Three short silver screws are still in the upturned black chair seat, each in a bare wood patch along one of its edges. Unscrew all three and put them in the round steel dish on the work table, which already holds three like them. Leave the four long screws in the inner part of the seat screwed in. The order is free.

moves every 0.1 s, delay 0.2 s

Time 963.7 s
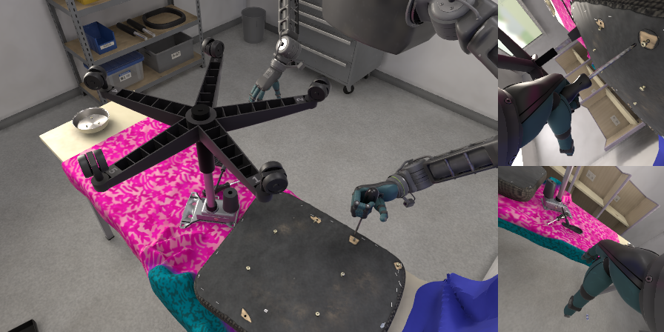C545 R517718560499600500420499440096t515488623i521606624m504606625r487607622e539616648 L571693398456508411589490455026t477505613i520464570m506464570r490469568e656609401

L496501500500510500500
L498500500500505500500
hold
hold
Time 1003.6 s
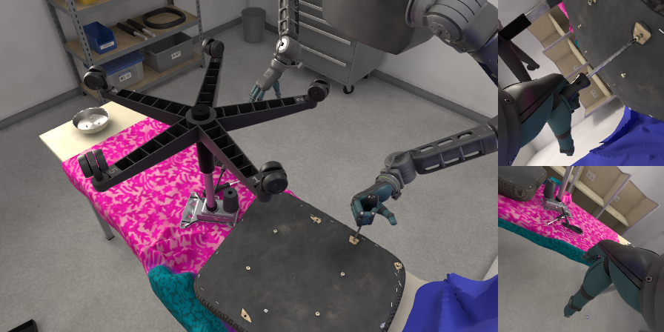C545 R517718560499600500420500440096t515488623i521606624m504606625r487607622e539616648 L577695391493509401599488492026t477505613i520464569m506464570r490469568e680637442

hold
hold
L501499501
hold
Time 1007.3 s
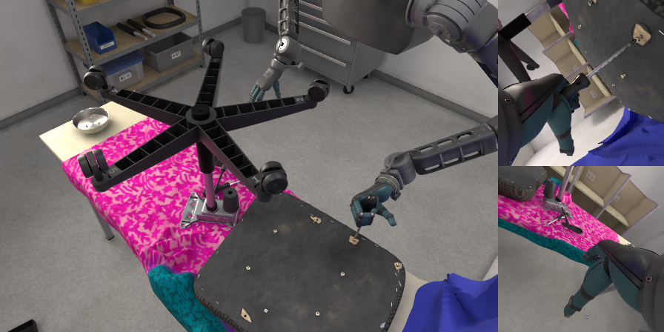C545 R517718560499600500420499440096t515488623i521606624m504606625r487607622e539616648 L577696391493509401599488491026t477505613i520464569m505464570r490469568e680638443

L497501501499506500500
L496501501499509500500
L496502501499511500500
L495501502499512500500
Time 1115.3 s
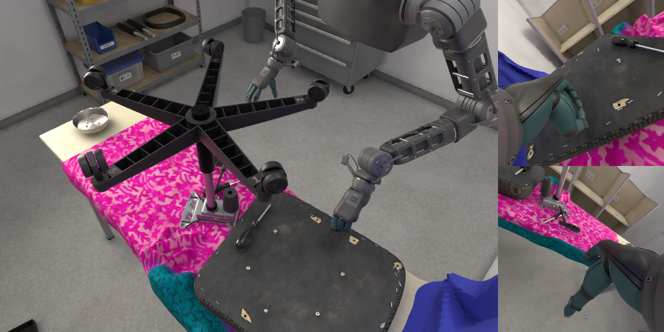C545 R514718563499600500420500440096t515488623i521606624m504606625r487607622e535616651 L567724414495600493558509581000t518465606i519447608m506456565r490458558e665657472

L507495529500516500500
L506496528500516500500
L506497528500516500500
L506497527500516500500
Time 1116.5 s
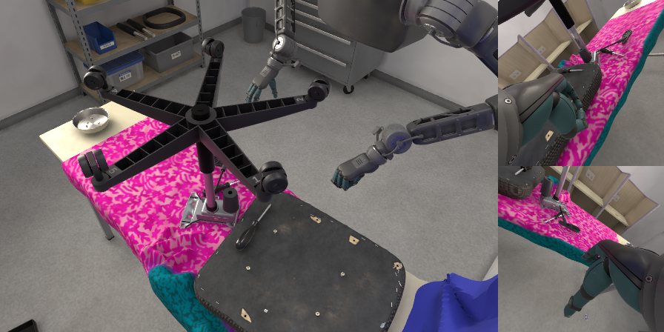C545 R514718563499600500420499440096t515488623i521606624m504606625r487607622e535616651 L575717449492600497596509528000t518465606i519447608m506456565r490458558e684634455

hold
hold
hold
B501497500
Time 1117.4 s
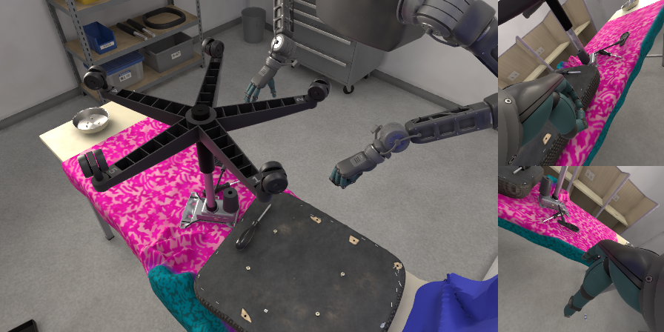C545 R512719565499600500420500440096t515488623i521606624m504606625r487607622e533616653 L573717451492600498596509527000t517465606i519447608m506456565r490458558e682633456

B506467500
B506462500
B506458500
B507454500
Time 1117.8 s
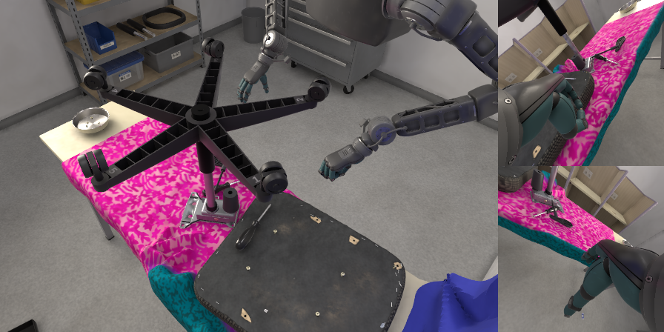C545 R505719572499600500420500440096t515488623i521606624m504606625r487607622e525616661 L566717458492600498596509527000t517465606i519447608m506456565r490458558e673633464

B508450500
B509446499
B509442499
B510439500
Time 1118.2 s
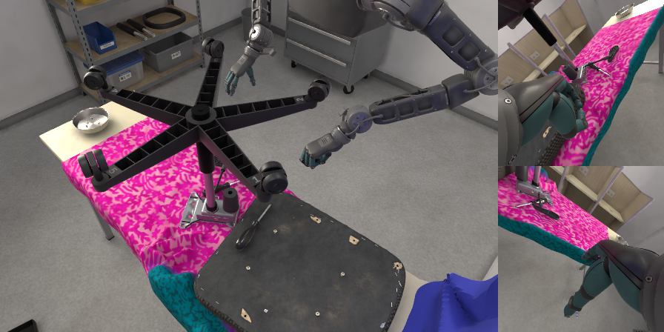C545 R489718587499600500420499440096t515488623i521606624m504606625r487607622e511616675 L551717473492600498596509527000t517465606i519447608m506456565r490458558e659633478

B511436500
B510434500
B510431500
B512429500
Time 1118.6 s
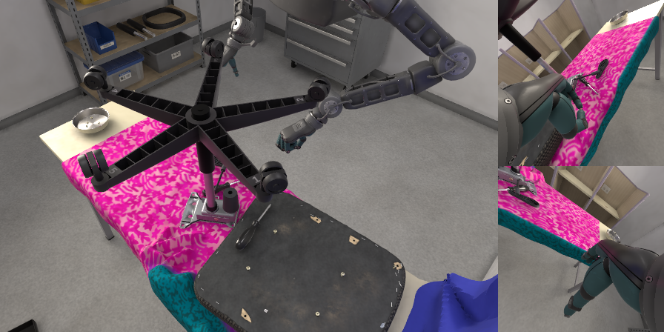C545 R470718605499600500420499440096t515488623i521606624m504606625r487607622e492616693 L531717491492600498596509527000t517465606i519447608m506456565r490458558e640633496

B512428500
B511427500
B512426500
B512426499
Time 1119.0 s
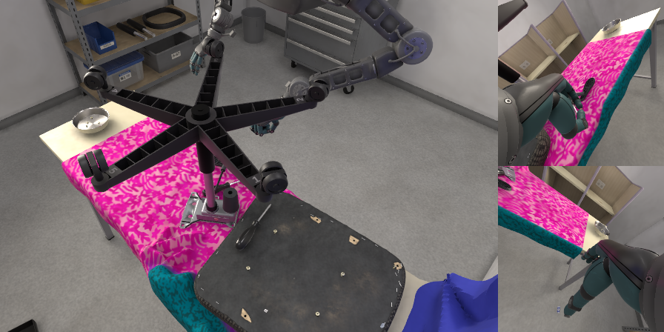C545 R448718627499600500420499440096t515488623i521606624m504606625r487607622e470616715 L509717512491600498596509527000t517465606i519447608m506456565r490458558e618633517

B512425499
B512426500
B512426500
B511428500
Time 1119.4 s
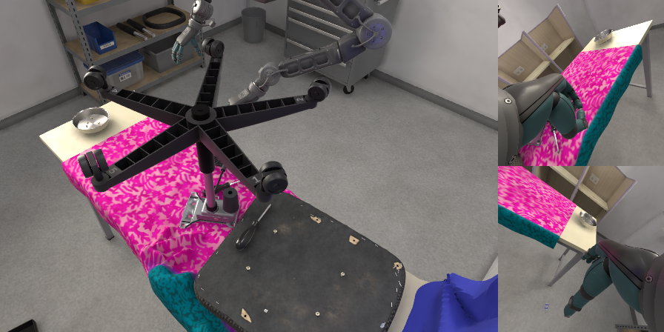C545 R425718650499600500420500440096t515488623i521606624m504606625r487607622e447616738 L486717535492600498596509527000t517465606i519447608m506456565r490458558e595633540

B511429500
B511431500
B511433500
B511435500
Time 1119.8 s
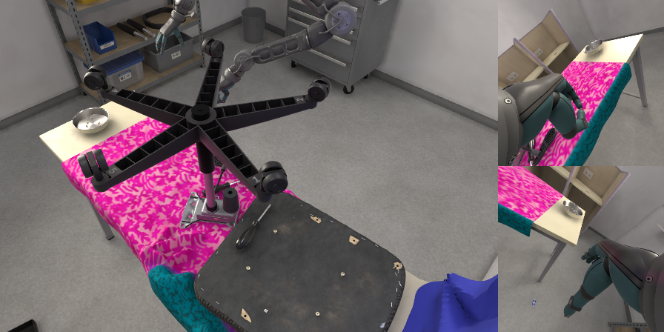C545 R403718672499600500420500440096t515488623i521606624m504606625r487607622e424616760 L464717558492600498596509527000t517465606i519447608m506456565r490458558e573633562

B510438500
B509441499
B509445499
B509449500
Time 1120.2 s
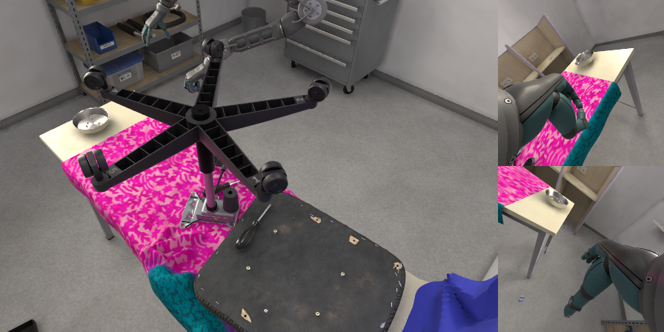C545 R385718689499600500420499440096t515488623i521606624m504606625r487607622e404616780 L445717575492600498596509527000t517465606i519447608m506456565r490458558e552633582

Lt499498499i501505497r500499499 B508453500
B507456500
B506461500
B505466500
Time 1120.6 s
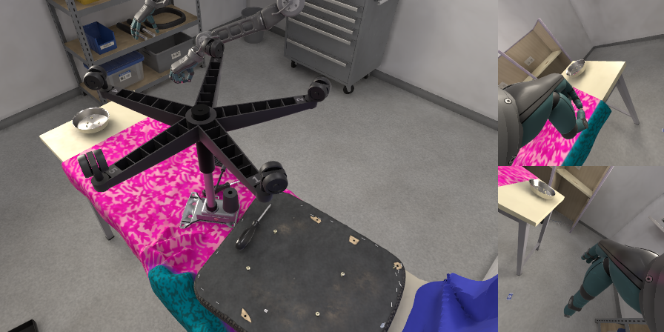C545 R366718707499600500420499440096t515488623i521606624m504606625r487607622e388616795 L426717593492600498596509527000t517465606i519447608m506456565r490458558e536633597

B505471500
B504475500
B503480500
B503486500
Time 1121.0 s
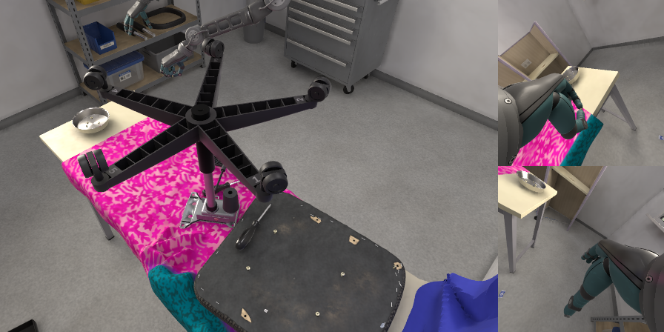C545 R355718718499600500420500440096t515488623i521606624m504606625r487607622e377616806 L416718604492600498596509527000t517465606i519447608m506456565r490457557e525633608

B502491500
hold
hold
hold
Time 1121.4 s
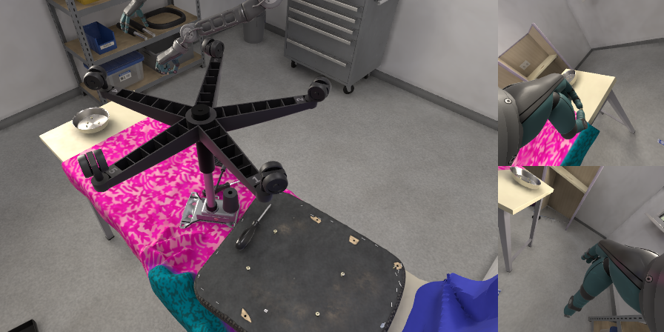C545 R350718723499600500420499440096t515488623i521606624m504606625r487607622e372616811 L410717608492600498596509527000t517465606i519447608m506456565r490457557e520633613

hold
hold
L488502495
L475504489
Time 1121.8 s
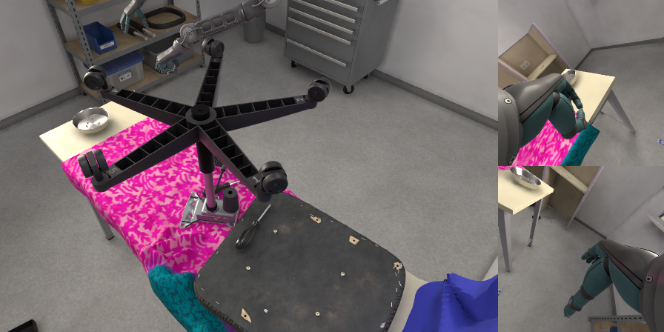C545 R350718723499600500420499440096t515488623i521606624m504606625r487607622e372616811 L411717609492600498596509527000t517465606i519447608m506456565r490457557e520633613

L463505484
L460506483
L459507482
L458507481
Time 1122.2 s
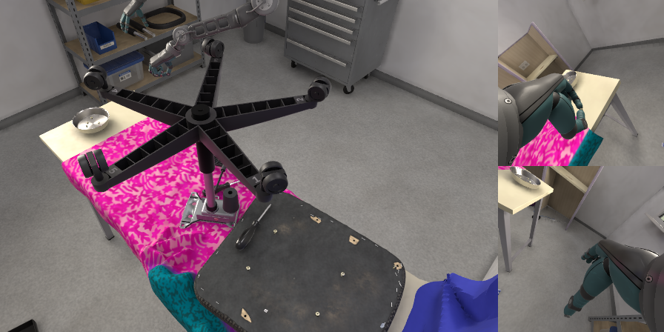C545 R350718723499600500420499440096t515488623i521606624m504606625r487607622e372616811 L402719605492600498596509527000t517465606i519447608m506456565r490457557e513640609

L458506481
L458506482
L458507482
L458507482
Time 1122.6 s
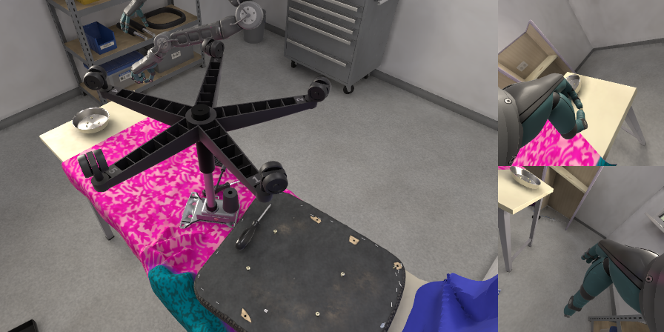C545 R350718723499600500420499440096t515488623i521606624m504606625r487607622e372616811 L384722597492600498596509527000t517465606i519447608m506456565r490457557e498651602

L459507481
L460508480
L461510479
L462512478
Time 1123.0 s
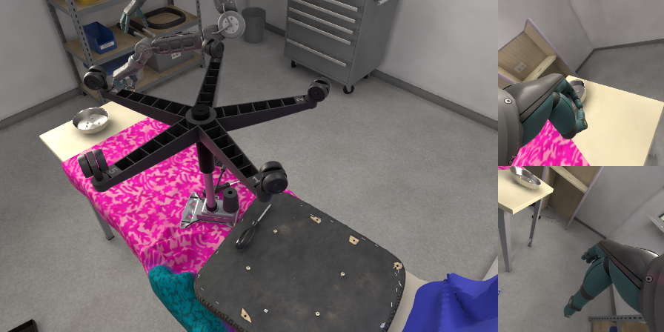C545 R350718723499600500420499440096t515488623i521606624m504606625r487607622e372616811 L366726589492600498596508527000t517465606i519447608m506456565r490457557e481658599

L463514477499499501500
L465514477
L472512481
L480508486500500500500
